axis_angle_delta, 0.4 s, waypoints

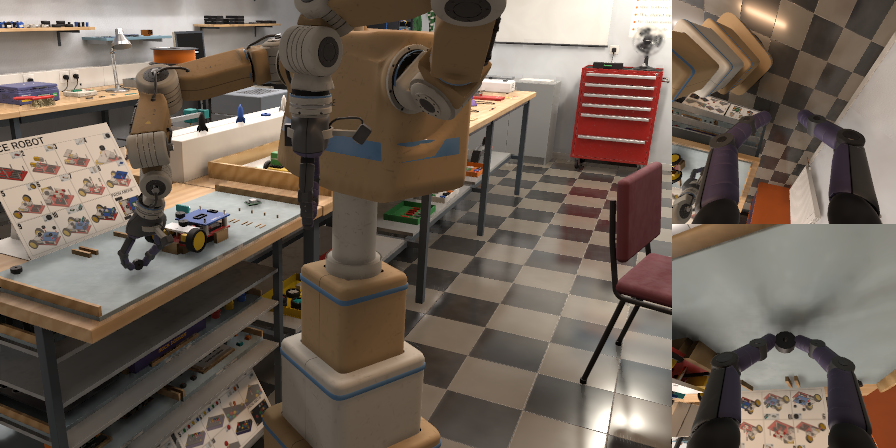R 397 -293 34, 10 -39 -91, 97 24 1, 18, tips 0 -16 146, 0 19 146. L 308 309 301, 0 -1 -100, 63 78 -1, 31, tips 0 24 146, 0 -23 147. Base. Camera 781 1080 588, -53 -79 -32, -83 55 2

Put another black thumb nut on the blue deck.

right position: 0.0 -0.2 0.4; rotation: 0.93 0.19 -0.30 16.4; gripper: 0.4; thumb: 0.0 1.0 -0.4; index: 0.0 -1.6 -0.6
left position: 0.0 -0.1 0.0; rotation: -0.11 -0.98 0.17 0.1; gripper: 3.1; thumb: 0.0 0.0 0.0; index: 0.0 0.0 0.0
base: 0.1 0.0 0.0
